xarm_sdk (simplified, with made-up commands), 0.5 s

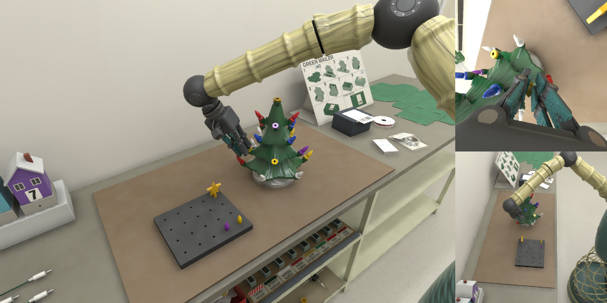R 762 14 1007, -16 -48 -86, 77 48 -41, 12. Base. Camera 126 377 1466, 76 -37 -54, -47 -88 -5
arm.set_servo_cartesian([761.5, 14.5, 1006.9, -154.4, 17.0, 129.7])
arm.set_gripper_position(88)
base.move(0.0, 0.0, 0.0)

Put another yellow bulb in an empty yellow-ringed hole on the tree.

arm.set_servo_cartesian([760.7, 11.4, 1000.6, -154.5, 17.0, 129.6])
arm.set_gripper_position(0)
base.move(0.1, 0.0, 0.0)
